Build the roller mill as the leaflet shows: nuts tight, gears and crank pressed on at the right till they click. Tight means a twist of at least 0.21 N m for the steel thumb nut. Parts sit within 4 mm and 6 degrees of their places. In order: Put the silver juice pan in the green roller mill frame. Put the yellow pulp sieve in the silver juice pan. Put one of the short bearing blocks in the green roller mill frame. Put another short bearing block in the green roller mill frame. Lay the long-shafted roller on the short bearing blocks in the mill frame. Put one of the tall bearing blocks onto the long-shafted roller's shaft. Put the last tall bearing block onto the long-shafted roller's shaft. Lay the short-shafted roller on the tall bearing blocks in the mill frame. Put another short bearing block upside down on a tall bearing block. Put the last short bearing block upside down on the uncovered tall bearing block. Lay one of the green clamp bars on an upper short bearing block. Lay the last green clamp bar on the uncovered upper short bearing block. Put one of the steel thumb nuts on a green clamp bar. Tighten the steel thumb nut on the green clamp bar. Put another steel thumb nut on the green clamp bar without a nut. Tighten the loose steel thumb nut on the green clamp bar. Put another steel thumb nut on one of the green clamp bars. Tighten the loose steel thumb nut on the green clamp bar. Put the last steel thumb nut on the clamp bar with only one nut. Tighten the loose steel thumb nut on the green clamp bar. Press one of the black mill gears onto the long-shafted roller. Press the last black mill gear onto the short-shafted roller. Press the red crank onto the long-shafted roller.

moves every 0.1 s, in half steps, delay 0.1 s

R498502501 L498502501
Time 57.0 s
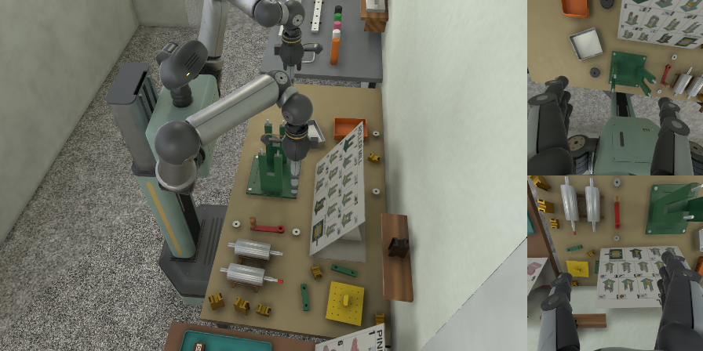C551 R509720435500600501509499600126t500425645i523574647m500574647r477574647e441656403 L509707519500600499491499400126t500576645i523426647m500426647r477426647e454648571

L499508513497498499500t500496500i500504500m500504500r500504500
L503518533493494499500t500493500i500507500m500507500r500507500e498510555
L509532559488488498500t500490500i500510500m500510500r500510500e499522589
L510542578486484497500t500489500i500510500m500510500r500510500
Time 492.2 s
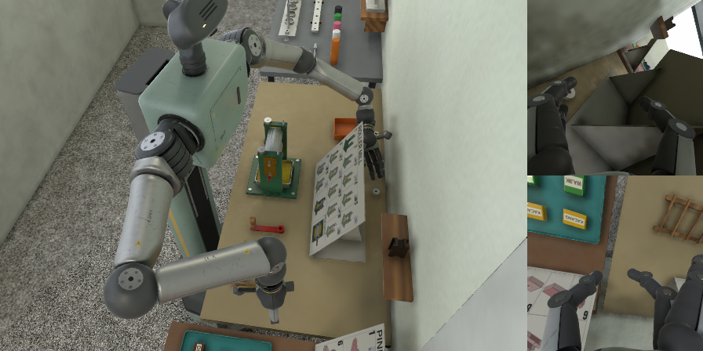C551 R491765351500600500489500599036t500472645i523602629m500526647r477602629e428671324 L582788488493525403440422484119t500544643i523438647m500407636r477420644e523726570

L498504477
L495504476
L495504476
L493504475
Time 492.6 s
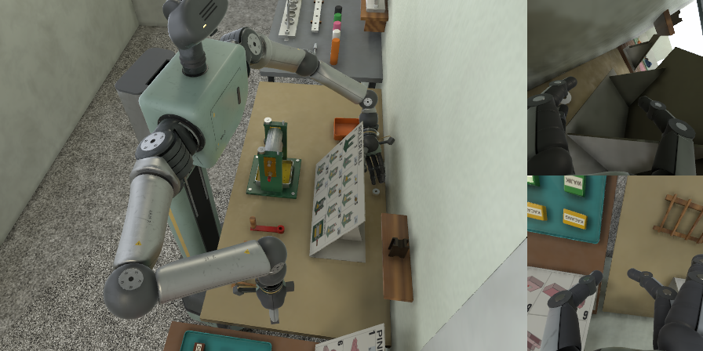C551 R490765351500600500489500599036t500472645i523602629m500526647r477602629e428671324 L581788483491526404441421484119t500544643i523438647m500407636r477420644e524727568

L493504477
L495504476
L496502478
L497502486
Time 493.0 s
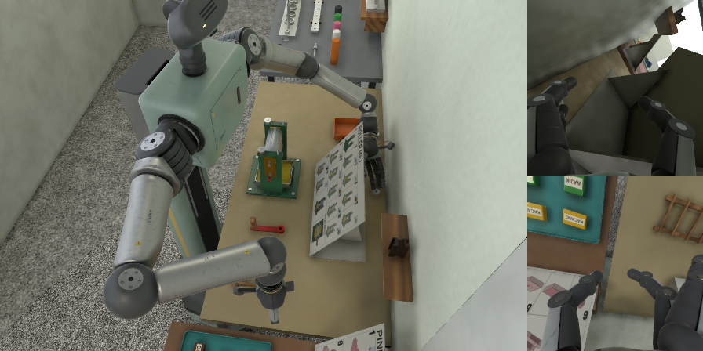C551 R490765351500600500489500599036t500472645i523602629m500526647r477602629e428671324 L580789477491526404441421484119t500544643i523438647m500407636r477420644e523729566

hold
hold
hold
L497502499
L497502493
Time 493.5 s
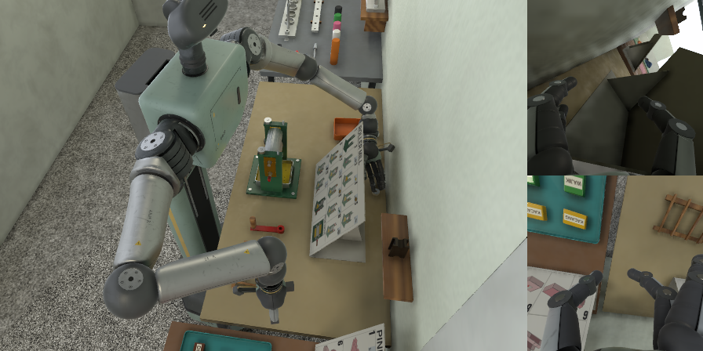C551 R490765351500600500489500599036t500472645i523602629m500526647r477602629e428671324 L580789476491526404441421484119t500544643i523438647m500407636r477420644e523729566

L496502489
L496502489
L496502491
L496502491
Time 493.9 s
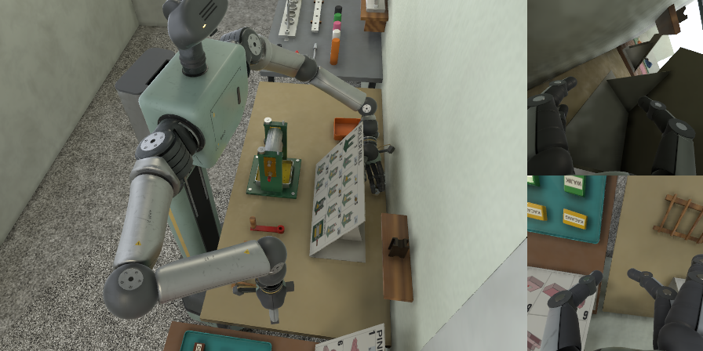C551 R490765351500600500489500599036t500472645i523602629m500526647r477602629e428671324 L580789474491526404440421484119t500544643i523438647m500407636r477420644e523730565

L496502489
L496502489
L495502491
hold
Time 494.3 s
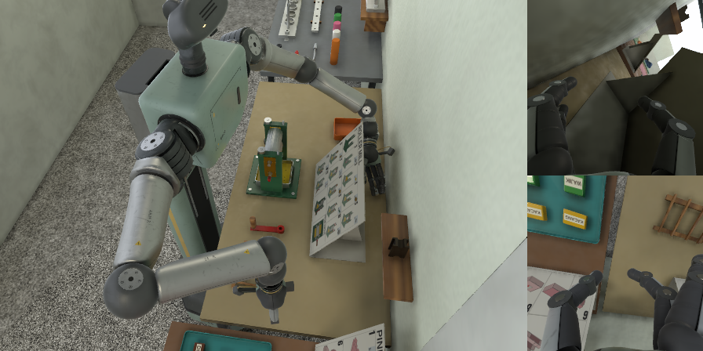C551 R490765351500600500489500599036t500472645i523602629m500526647r477602629e428671324 L579790472491526404441421484119t500544643i523438647m500407636r477420644e523731564

hold
L500500500
hold
hold
hold
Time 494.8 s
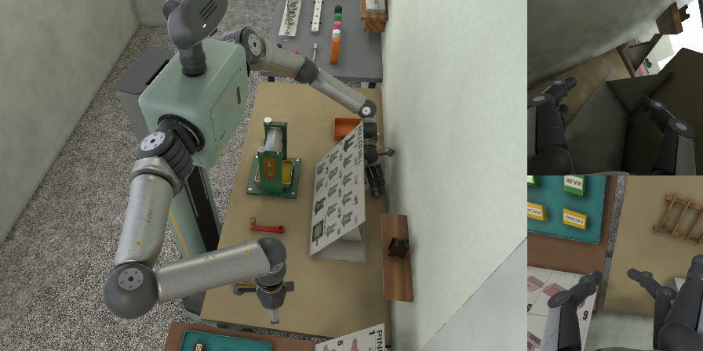C551 R490765351500600500489500599036t500472645i523602629m500526647r477602629e428671324 L579790471491526404441421484119t500544643i523438647m500407636r477420644e523731564

L498504501
L498510501
L498512501
L498512501
L498512501
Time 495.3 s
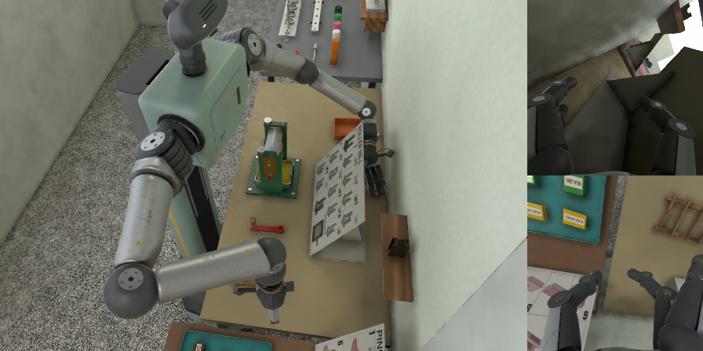C551 R490765351500600500489500599036t500472645i523602629m500526647r477602629e428671324 L579791471491526404441421484119t500544643i523438647m500407636r477420644e523732563

L498512501
L498508501
hold
Lm500499499
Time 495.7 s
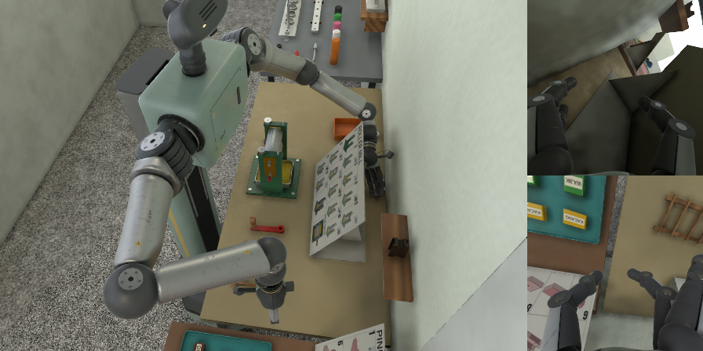C551 R490765351500600500489500599036t500472645i523602629m500526647r477602629e428671324 L579793471491526404440421484119t500544643i523438647m500407637r477420644e524732562

Lm500498498r500498499
Lm500497498
L499504509r500497498
L501504519m500499500r500497498
